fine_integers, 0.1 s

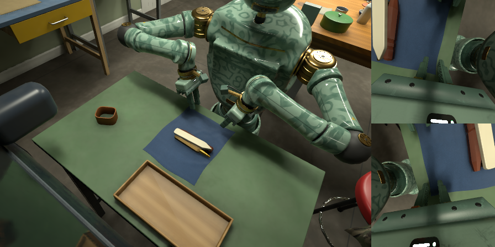R 389 -70 893, 0 34 -94, 100 -1 0, 24. L 390 72 891, 1 -34 -94, -100 0 -1, 25. Base. Camera 936 235 1505, -55 -34 -76, -59 80 7
38935,-7041,89259,-20375,-20248,-3649,2383,39041,7173,89084,20346,-20306,3671,2453,0,0,0

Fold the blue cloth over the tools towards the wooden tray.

38987,-7042,87810,-20371,-20251,-3651,2383,39094,7172,87636,20344,-20307,3668,2453,-3,4,2
